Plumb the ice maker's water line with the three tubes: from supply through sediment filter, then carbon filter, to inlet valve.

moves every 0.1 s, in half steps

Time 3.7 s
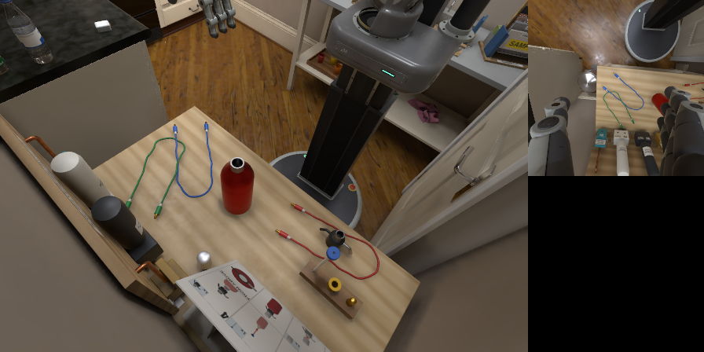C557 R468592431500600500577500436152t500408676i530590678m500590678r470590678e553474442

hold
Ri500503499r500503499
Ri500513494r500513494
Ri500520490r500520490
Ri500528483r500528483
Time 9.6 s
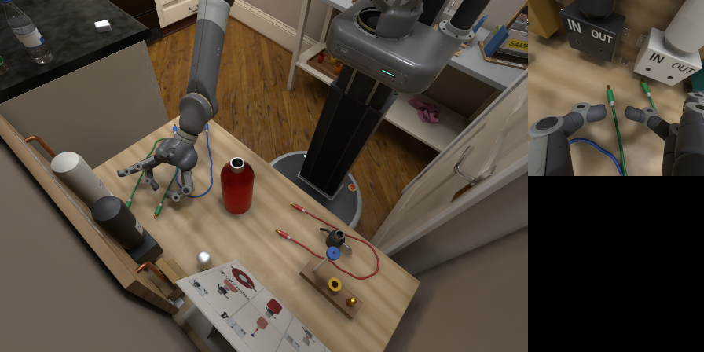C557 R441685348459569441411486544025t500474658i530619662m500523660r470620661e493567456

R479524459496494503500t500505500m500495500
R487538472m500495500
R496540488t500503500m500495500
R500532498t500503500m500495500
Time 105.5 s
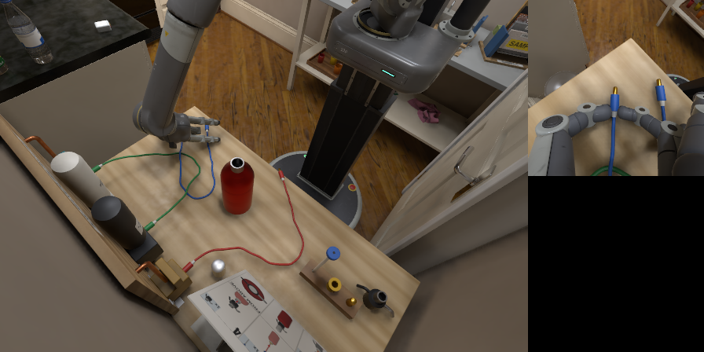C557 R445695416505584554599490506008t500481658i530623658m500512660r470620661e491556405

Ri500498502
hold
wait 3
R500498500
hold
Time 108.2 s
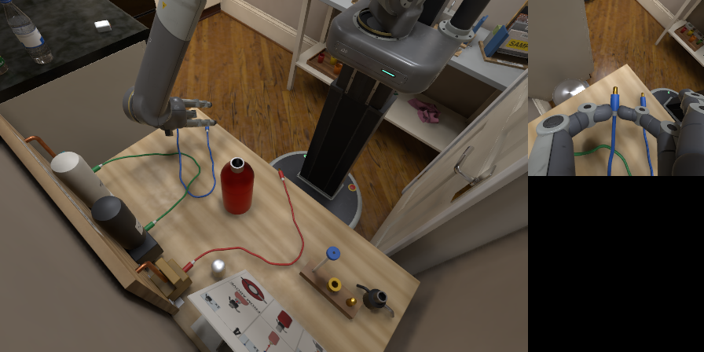C557 R444671413500577564598487516007t500482659i530608669m500512661r470612668e495538400

R494384477524476498500t500513492i500498501m500479486r500503498
R494386475526474498500e535442464
R495386470528470499500t500514492i500498501m500477485r500504497e537446466
R494388466526468500500
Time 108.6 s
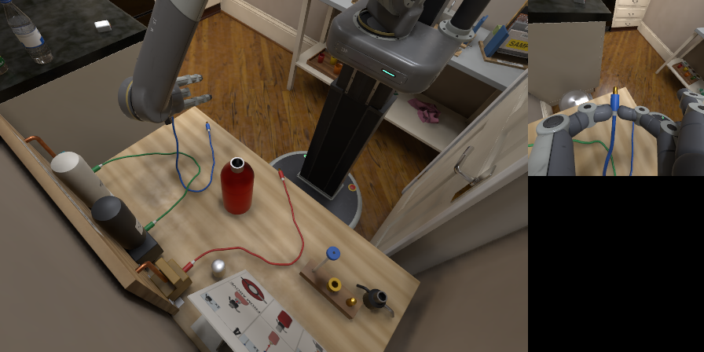C557 R443645408486564575593481533007t500482659i530606670m500512661r470614666e503524393

R496390462527464502500t500515491i500498501m500476484r500499500
R497392456527458504500m500476483r500498501
R497400444525450504500t500516490i500498501m500475482r500496503
R497408434523442504500i500498501m500474482r500494504e555438487
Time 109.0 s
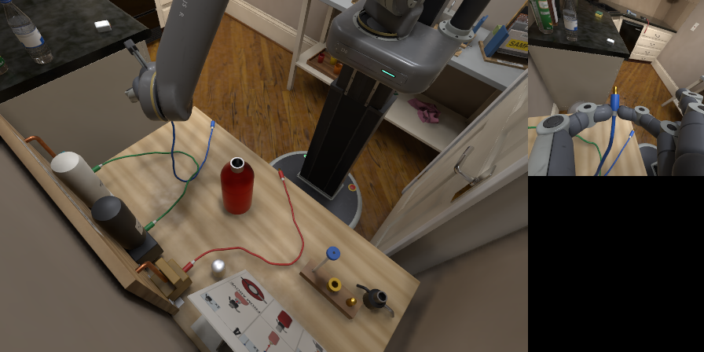C557 R441621398459550577578475557007t500482659i530604671m500512661r470612667e515509386

R500428425521436503500e548444498
R501450421516434501500t500517489i500498502m500473480r500498501e543454503
R502474415514432498500i500498502r500498501e534464507
R505496410511432494500t500518488i500497502m500472479r500497501e522474511
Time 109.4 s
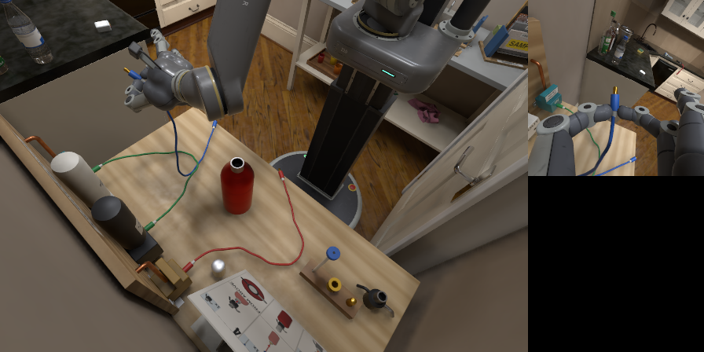C557 R440609380425541553541466584007t500482659i530603673m500512661r470607670e525498387

R509520407511434490500e506488511
R513542405512436484500t500519488i500499500m500471478r500496502e494500511
R513560409513442480500i500499500r500495503e483514507
R516572414515448479500t500520487i500498501m500470477r500495503e474524500
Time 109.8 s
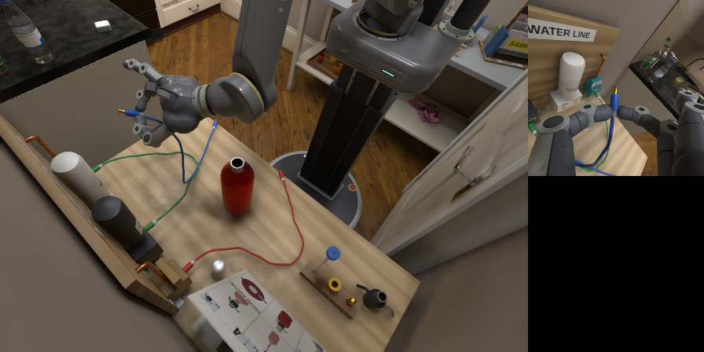C557 R443617358413546518494455589007t500482659i530600674m500512661r470602673e525498389

R517582418517454479500e468536491
R518588424517460481500i500497501m500469475r500497501e466546481
R519592430519466483500e469554475
R519596434520470485500t500521486i500498501m500468474r500498501e470562466
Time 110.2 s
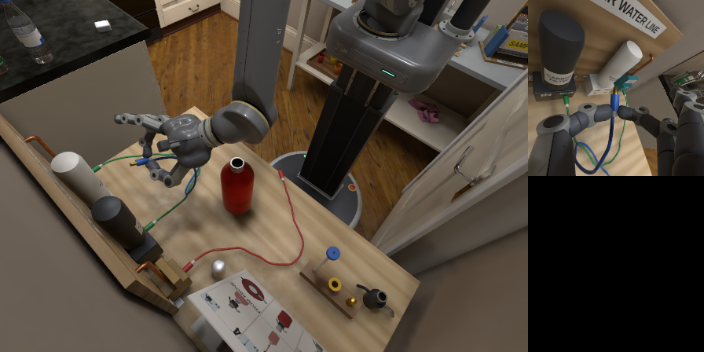C557 R447635341418557499462446575007t500482659i530597675m500512661r470597675e518508384

R520598438520474487500e473570460
R521602442518478489500i500498501m500467474r500498501e478576455
R522606448517482491500e482584454
R523606456513486494500e486590454
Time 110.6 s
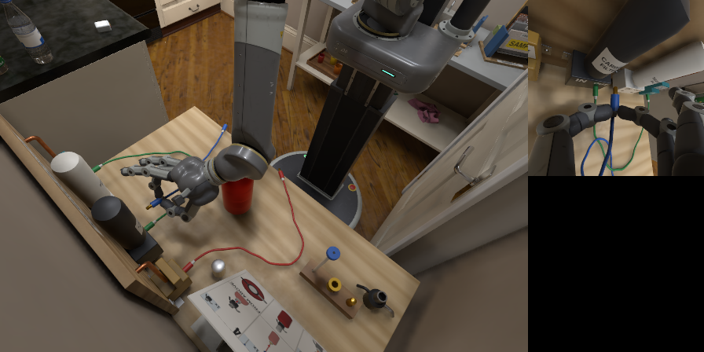C557 R452658327423564495445440558007t500482659i530595676m500512661r470596676e513525374

R519602466508492497500e489588459
R515596479504494497500e492584467
R511578490e494568479
R504554497500500500500e494550489
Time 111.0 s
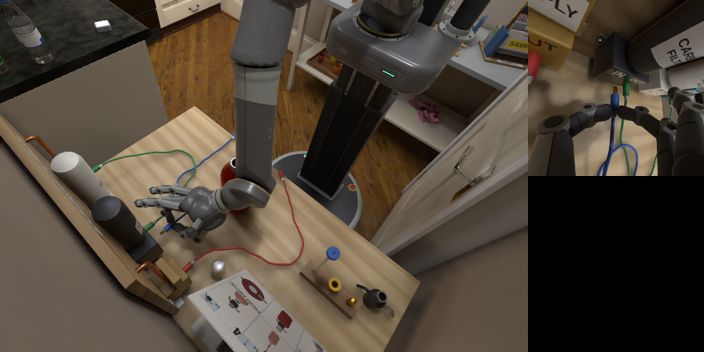C557 R455678322425566494442438553007t500482659i530595676m500512661r470595676e512543366

R499526496
R497508492
R495500493
R495500497
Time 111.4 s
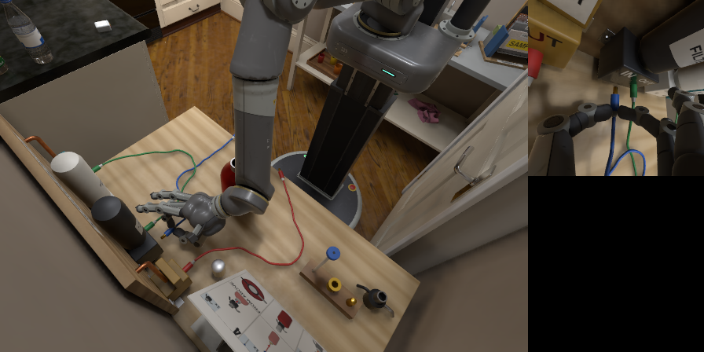C557 R454682320425565494442438553007t500482659i530595676m500512661r470595676e512546365

hold
hold
hold
R495500497502502498500
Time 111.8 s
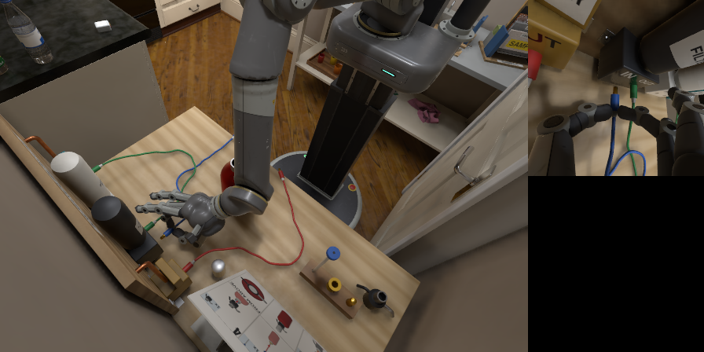C557 R454682320425566494442438553007t500482659i530595676m500512661r470595676e512547365

R493500493503502495500
R492498491503502495500
R493498493
R493500493
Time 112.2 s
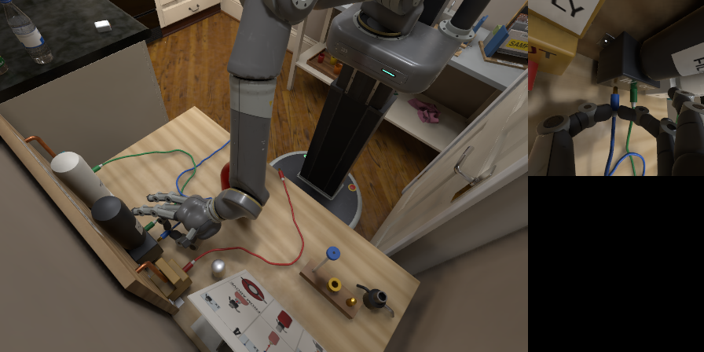C557 R452682319426568497441439552007t500482659i530595676m500512661r470595676e512547365

R495500495
R495500495
R495500493
hold
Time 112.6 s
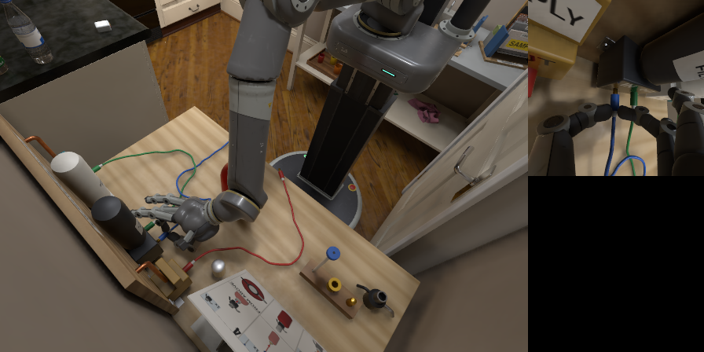C557 R451682317427568497441439552007t500482659i530595676m500512661r470595676e512547365

hold
R493500495
R490500491
R490500491
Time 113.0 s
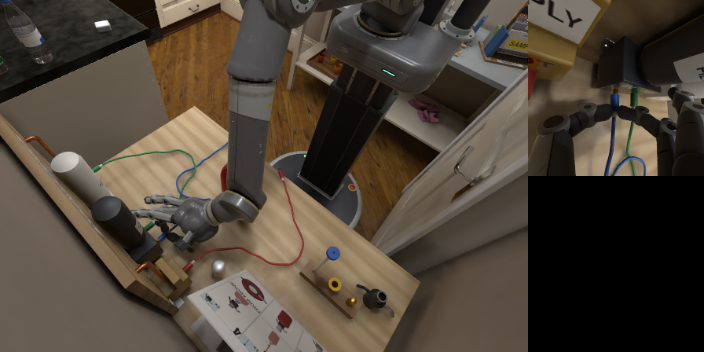C557 R451682317427568497441439552007t500482659i530595676m500512661r470595676e512548364

R490498489
R493500493
hold
hold
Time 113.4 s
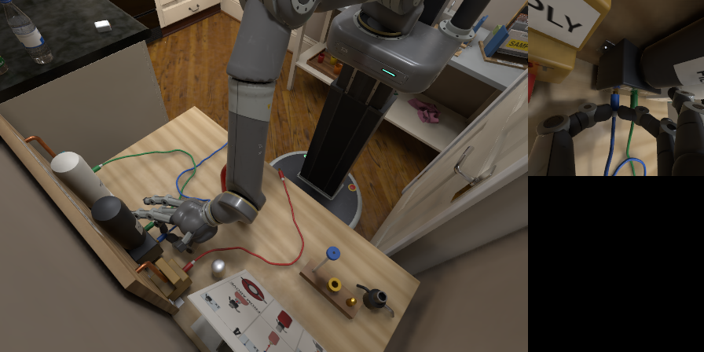C557 R451682316427568497441439552007t500482659i530595676m500512661r470595676e512548364

R490500491
R490498489
R490498489
hold
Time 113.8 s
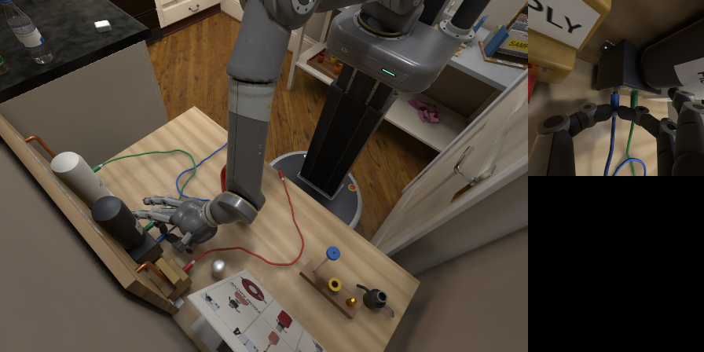C557 R450682316427568497441439552007t500482659i530595676m500512661r470595676e512548364

hold
R493498493t500511493m500481488
R495498495t500501500m500499500
R498500498t500498500m500501500
R500500502t500497500m500503500
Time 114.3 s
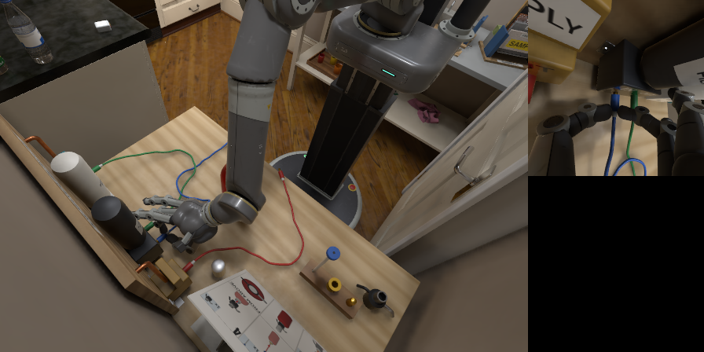C557 R451682316427568497441439552008t500482659i530595676m500513661r470595676e512548364

R501504508t500496500m500503500
R504506513m500503500
R507508515
R506508513t500501500i500512494m500502500r500512494
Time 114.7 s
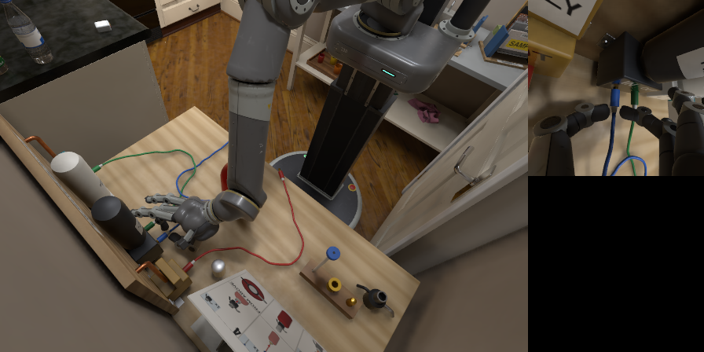C557 R451683319426568497441439552014t500478659i530595676m500516661r470595676e512548364

R503506508t500502499i500517491m500501499r500519489
Rt500503499i500517490r500519488
Ri500516489r500516489
Ri500514490r500512491
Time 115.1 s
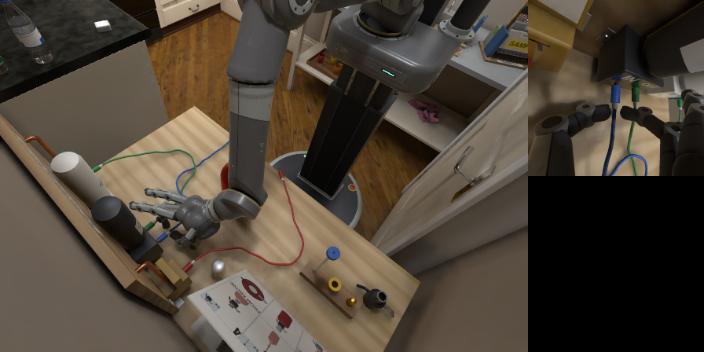C557 R452684320426568497441439552013t500480658i530614666m500517660r470616664e512548365

Rt500504500i500511491m500496500r500509493
R502498500t500505500m500495500
R502496502m500495500
Rt500504500m500495500
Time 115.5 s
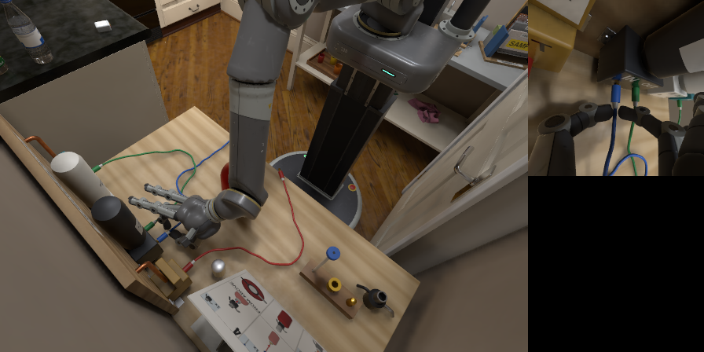C557 R452684320426568497441439552007t500483658i530624658m500513660r470624657e512548365

R498500500t500505499m500495500
R498500498t500505499m500495500
R495500497t500501499m500499500
R491500493t500509494i500497503m500487492r500498502
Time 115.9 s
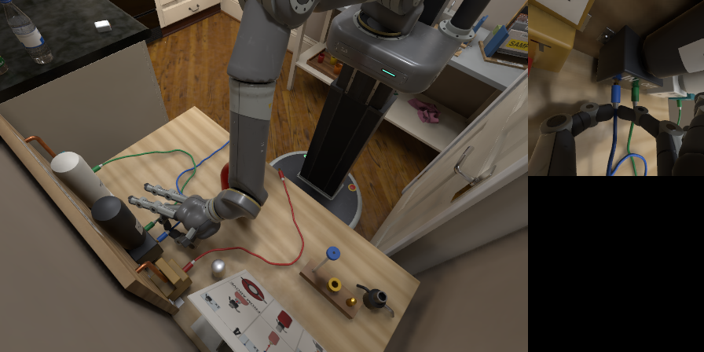C557 R452684320427568497441439552003t500485659i530624657m500511661r470625657e512548365

R488500490t500516489i500494505m500475483r500495505
R486500486t500522485i500493506m500468476r500492507
R485498484t500521486i500492506r500492507
Rt500520488i500492506m500469479r500492506
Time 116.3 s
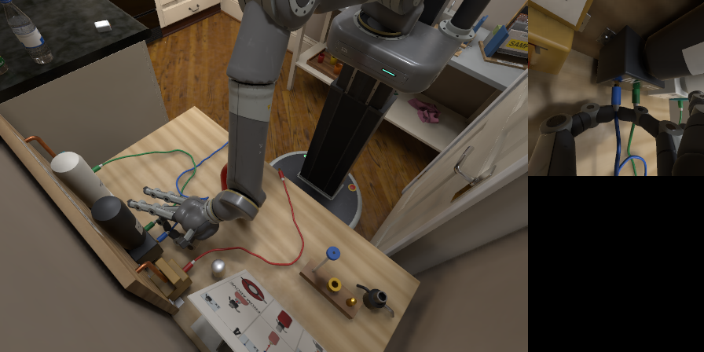C557 R451684319427568497441439552000t500487656i530618663m500510658r470618663e512549364

Ri500492506r500492506
Ri500492505r500493505
Ri500492505r500493505
Ri500492505r500496503
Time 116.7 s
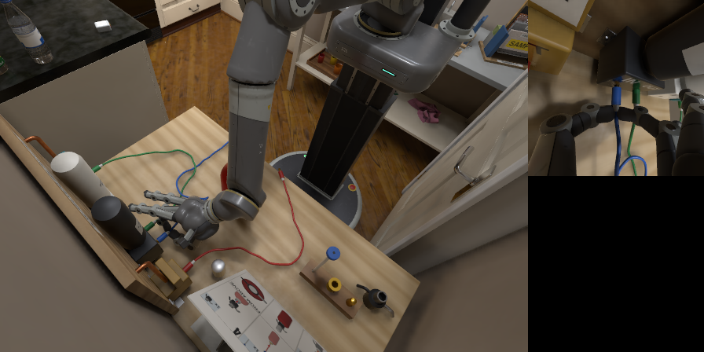C557 R451684319427568496441439552000t500487656i530608669m500510657r470609670e512549364

R486496486i500492505r500498501
R485496484i500492504
R483496481i500494503r500501499
R478494477i500495502e496508503
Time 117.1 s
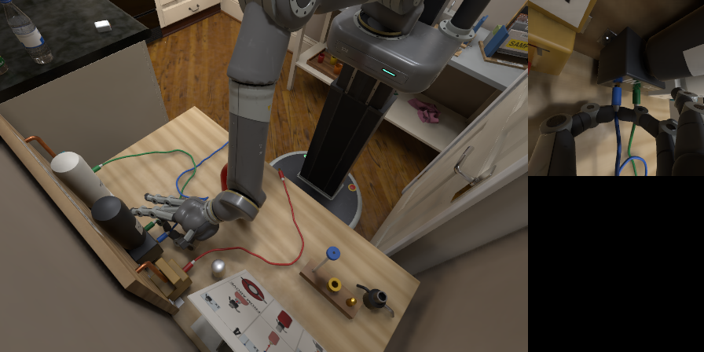C557 R451684319427568496441439552000t500487656i530598675m500510657r470603674e512549364

R476494476t500519489i500496502
R473494472
R471492470
R471492470
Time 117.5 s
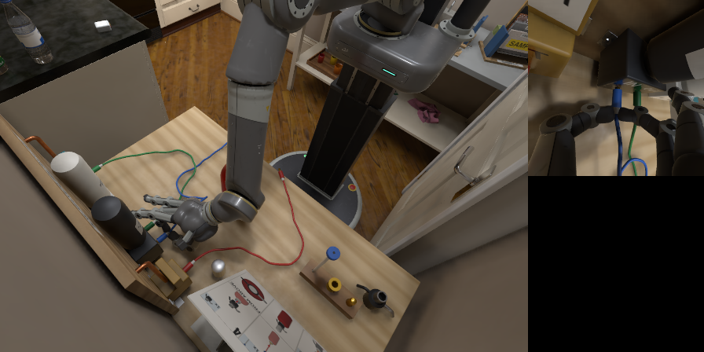C557 R450685318427568496441439552000t500487655i530595676m500510656r470603674e511550365

Rm500469481
R473490470m500470482
R473490470
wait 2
R471492470
hold
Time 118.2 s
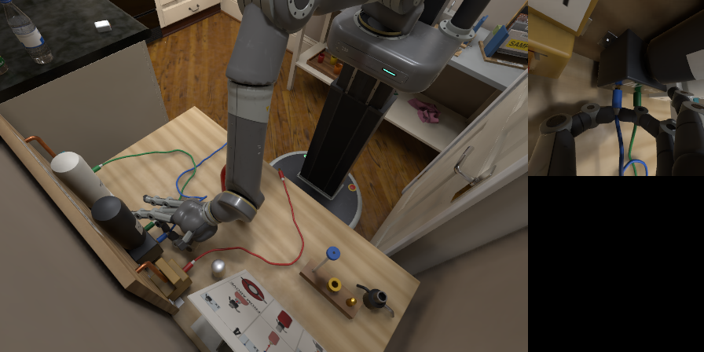C557 R450685318427568496440439553000t500488654i530595676m500510656r470603674e511551365

R471492472
R469494473
hold
R469494473
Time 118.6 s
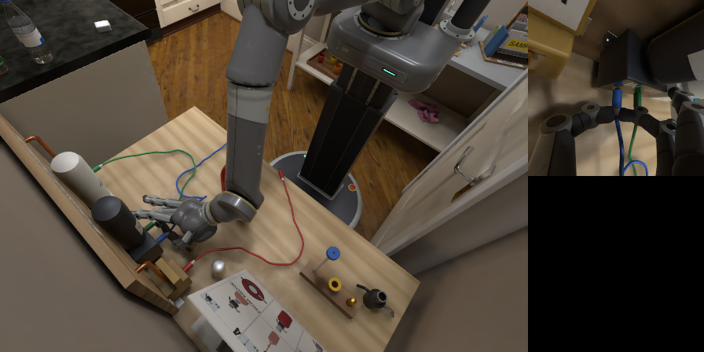C557 R450685318427568496441439552000t500488654i530595676m500510656r470603674e511551365

hold
hold
hold
hold
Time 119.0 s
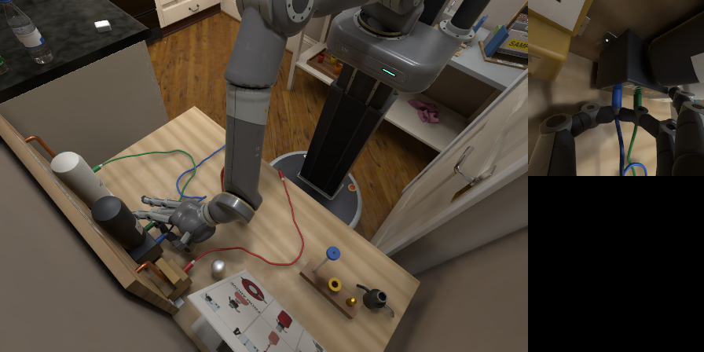C557 R449686318427568496441439552000t500488654i530596676m500510656r470603674e511552365

hold
hold
hold
hold
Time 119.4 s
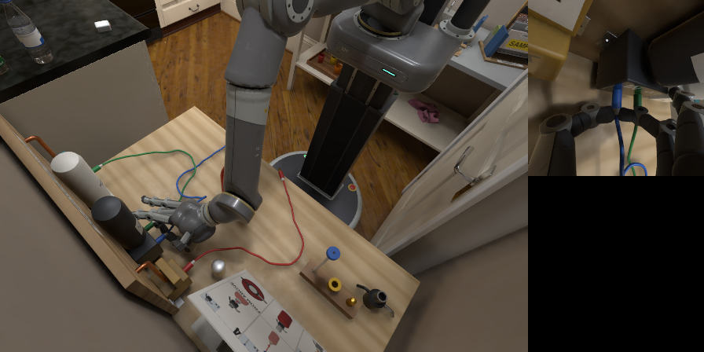C557 R449686318427568496441439552000t500488654i530596676m500510656r470603674e511552365

hold
hold
hold
hold
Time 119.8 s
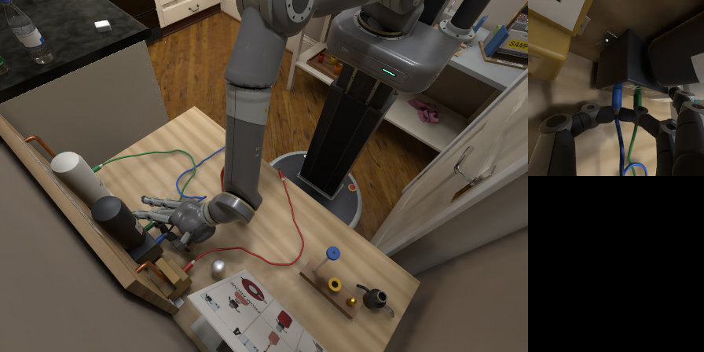C557 R449686318427568496441439552000t500488654i530596676m500510656r470603674e511552365

hold
hold
hold
hold
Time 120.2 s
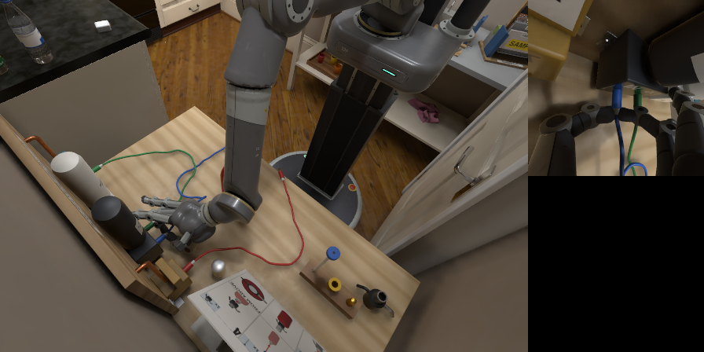C557 R449686318427568496441439552000t500488654i530596676m500510656r470603674e511552365

hold
hold
hold
hold
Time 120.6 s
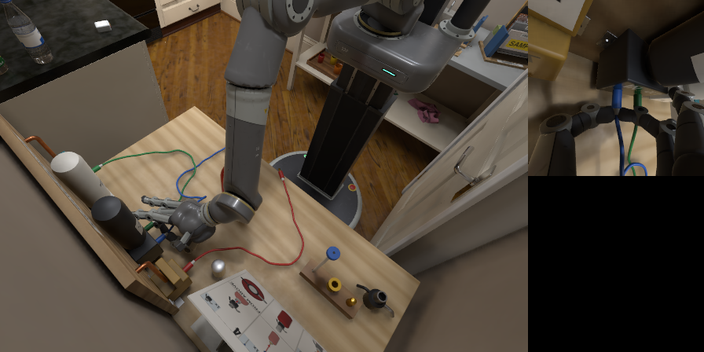C557 R449686318427568496441439552000t500488654i530596676m500510656r470603674e511552365

hold
hold
hold
hold
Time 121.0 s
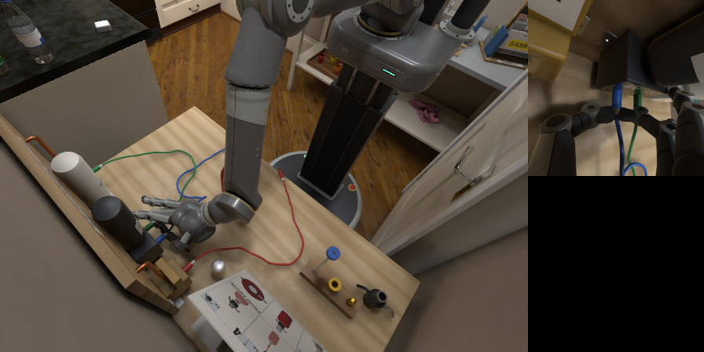C557 R449686318427568496441439552000t500488654i530596676m500510656r470603674e511552365

hold
hold
hold
hold
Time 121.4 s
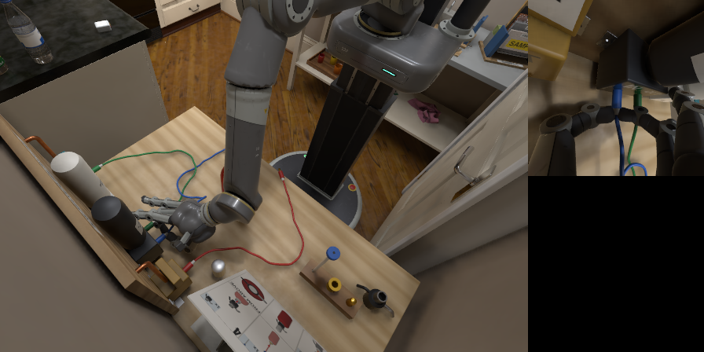C557 R449686318427568496441439552000t500488654i530596676m500510656r470603674e511552365

hold
hold
hold
hold
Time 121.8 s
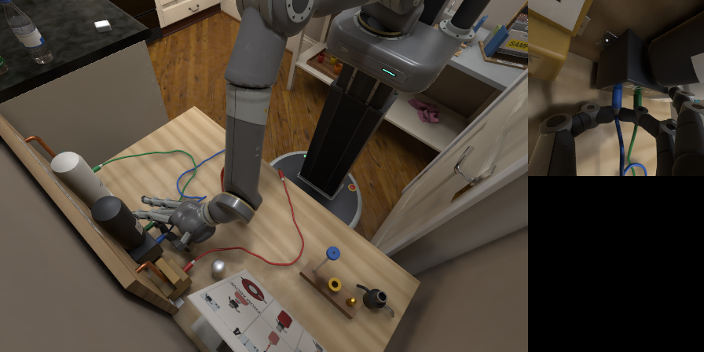C557 R449686318427568496441439552000t500488654i530596676m500510656r470603674e511552365

hold
hold
hold
hold
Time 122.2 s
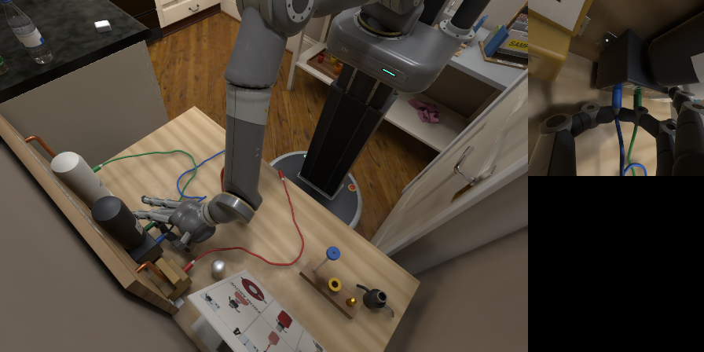C557 R449686318427568496441439552000t500488654i530596676m500510656r470603674e511552365

hold
hold
hold
hold
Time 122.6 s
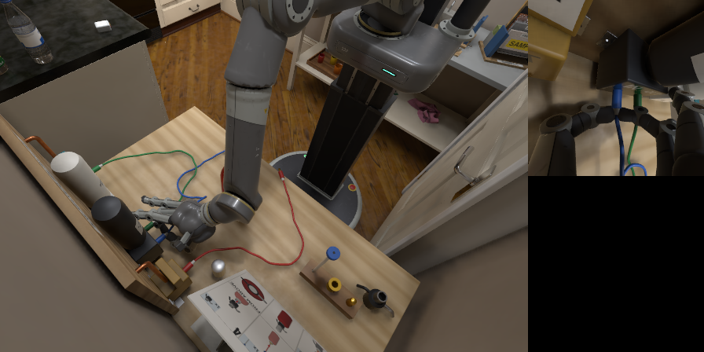C557 R449686318427568496441439552000t500488654i530596676m500510656r470603674e511552365

hold
hold
hold
hold
